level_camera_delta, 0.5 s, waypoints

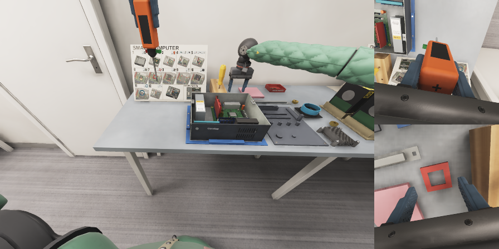R 290 338 685, 0 100 0, -100 0 3, 69. L -114 20 458, 1 100 0, -99 1 16, 42. Base. Camera 393, 0 67 74, 100 0 0

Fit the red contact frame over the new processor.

R499542501500500500500 L500499500500500500490 B500500500
